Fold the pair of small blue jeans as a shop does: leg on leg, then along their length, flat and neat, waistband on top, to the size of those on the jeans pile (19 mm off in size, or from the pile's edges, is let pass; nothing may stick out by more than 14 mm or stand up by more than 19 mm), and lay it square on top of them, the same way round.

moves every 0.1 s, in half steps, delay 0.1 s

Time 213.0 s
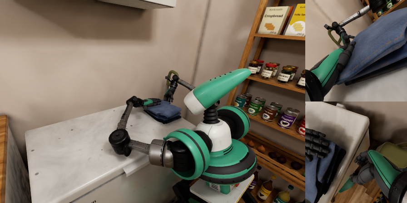C525 R546632536511553416440571537045t515517624i521577625m504576625r488577622l472579609e614605509 L511638504533589531439545435029t555395572i527355596m504346601r482354596l460377585e474621394

Lt502504505
L499528498
L499530498t503505506i500502503m501502503
Lr501504504
Lt503505506r501504505
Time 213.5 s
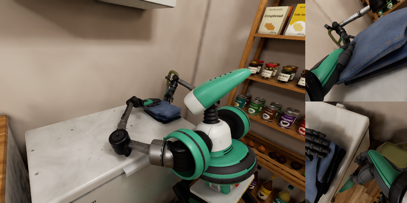C525 R546632536511553416440571537045t515517624i521577625m504576625r488577622l472579609e614605509 L511638504533589531439545435029t554395573i527356596m504346601r482354596l460377585e474622394

Lt503505506i500503503
Lt504505506r500504505
Lt504505506
L497530499t504506506m500502502r500504504
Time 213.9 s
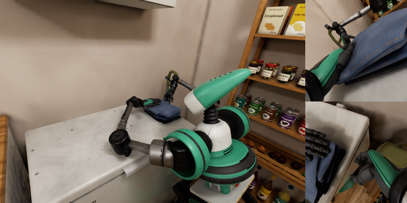C525 R546632536511553416440571537045t515517624i521577625m504576625r488577622l472579609e614605509 L511638504533589531439545435029t555396574i527357597m505346602r482354597l460377585e474622394

hold
Lt504506506m500502502r500504504
hold
Lt503505506r500504504
Lt502505506
Lt501504506
L499520498t500504506
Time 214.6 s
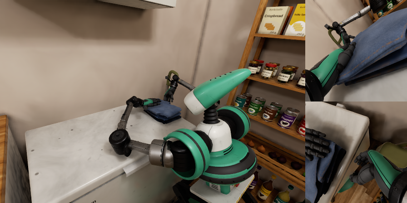C525 R546632536511553416440571537045t515517624i521577625m504576625r488577622l472579609e614605509 L511638504533589531439545435029t554396574i527357597m505347602r482355597l460377585e474622394

L499506498t499503506
L500492500498502507500t498503506
L500478500t498502504m500501501
L503466497500500504500t497501502i500500501r500502502
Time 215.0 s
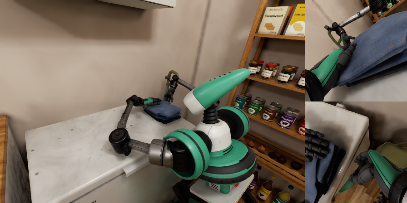C525 R546632536511553416440571537045t515517624i521577625m504576625r488577622l472579609e614605509 L511635504532590530438543435030t554398579i526358599m504348604r482358600l460377585e474620395

L509460495t497499500i500499499m500499499r500500501
L519456487500498504500t499498499i500499498m500498498r500498498
L530458476t502497496i500498497r500497497e489470483
L537466467499496503500t504498496i500497497
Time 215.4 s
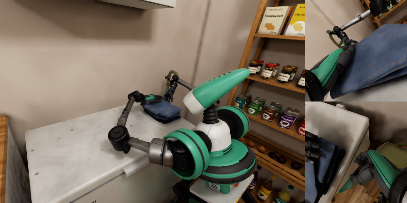C525 R546632536511553416440571537045t515517624i521577625m504576625r488577622l472579609e614605509 L514626501529591530438542434029t552397578i526359600m504347602r482357599l460377585e473615394

L540480464499496503500t503499497
L541490466501496502500t499499499i501498497
L539500468500496500500i501498498
L536506470500496500500t499499500i500500499
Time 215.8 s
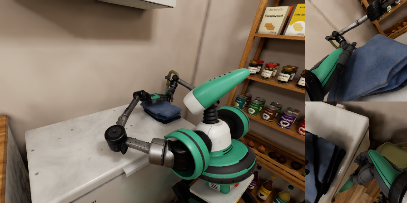C525 R546632536511553416440571537045t515517624i521577625m504576625r488577622l472579609e614605509 L522624494527591531439541432030t554396575i527356596m504346602r482355598l460377585e470612388

L534510472502496499500i500501500
L531512475t501500500
L526516479502498499500t501500500e496496482
L519512487t496498500
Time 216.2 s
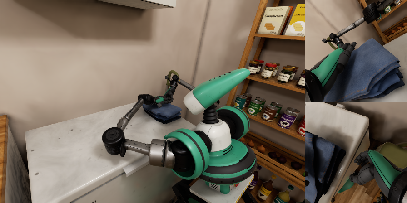C525 R546632536511553416440571537045t515517624i521577625m504576625r488577622l472579609e614605509 L529626489526591532441542431029t555396575i527357596m504346602r482355598l460377585e469612384

Lt499500500
hold
Lt502501500
hold
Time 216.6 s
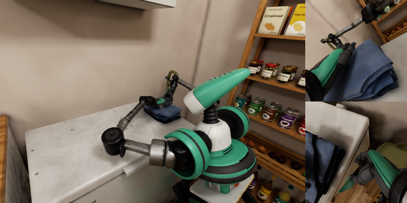C525 R546632536511553416440571537045t515517624i521577625m504576625r488577622l472579609e614605509 L530627489526591533441542431029t554396575i527357596m504346602r482355598l460377585e469612383

hold
L499502498t501500500
L500506500
L500510500
L500512500
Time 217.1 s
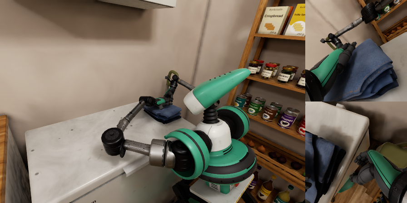C525 R546632536511553416440571537045t515517624i521577625m504576625r488577622l472579609e614605509 L530628489526591533441542431030t556396575i527357596m504346602r482355598l460377585e469612383

L499512498t501500500
L502512499
L502512499t501500500
L500512500t499500500
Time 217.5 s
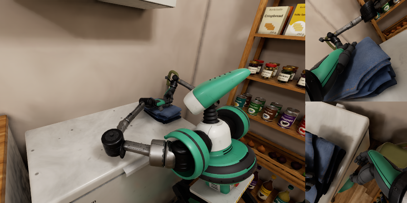C525 R546632536511553416440571537045t515517624i521577625m504576625r488577622l472579609e614605509 L530631489526591533441542431030t557397574i527357596m504346602r482355598l460377585e469614383

L500510500
L500510500t499500500
L502512499
L500512500
